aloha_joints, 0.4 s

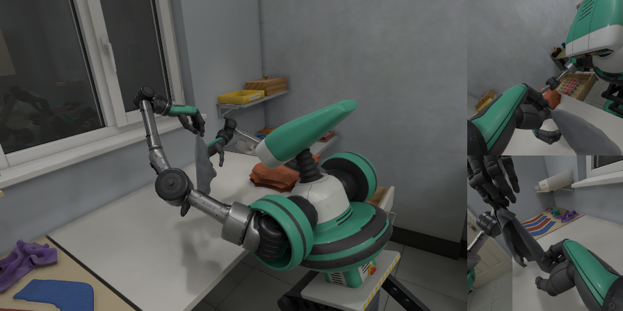R joints 103 19 -49 70 121 -85 17, 537 49 1021, -70 43 -57, 52 85 0, 30, tips 15 24 124, 21 69 126, 4 69 125, -12 70 121, -27 73 109. L joints 132 28 -55 51 137 -112 -48, 512 124 1171, -10 -28 -96, 31 90 -30, 0, tips 15 -52 120, 22 -57 125, 5 -50 123, -13 -50 122, -28 -52 110. Torso joints 87. Base. Camera -306 691 1442, 70 -62 -35, -69 -72 -9
[2.309, 0.481, -0.959, 0.897, 2.387, -1.961, -0.830, 0.00, 0.015, -0.052, 0.120, 0.022, -0.057, 0.125, 0.005, -0.050, 0.123, -0.013, -0.050, 0.122, -0.028, -0.052, 0.110, 1.790, 0.337, -0.860, 1.228, 2.105, -1.485, 0.291, 0.32, 0.015, 0.024, 0.124, 0.021, 0.069, 0.126, 0.004, 0.069, 0.125, -0.012, 0.070, 0.121, -0.027, 0.073, 0.109, 0.087, 0.000, 0.000, 0.000]

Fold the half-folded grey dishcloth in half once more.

[2.307, 0.482, -0.955, 0.896, 2.391, -1.967, -0.835, 0.00, 0.018, -0.068, 0.111, 0.020, -0.041, 0.119, 0.005, -0.048, 0.122, -0.013, -0.049, 0.122, -0.028, -0.052, 0.110, 1.803, 0.315, -0.866, 1.203, 2.106, -1.499, 0.291, 0.31, 0.015, 0.024, 0.124, 0.021, 0.070, 0.126, 0.004, 0.069, 0.125, -0.012, 0.070, 0.121, -0.027, 0.073, 0.109, 0.087, 0.000, 0.000, 0.000]
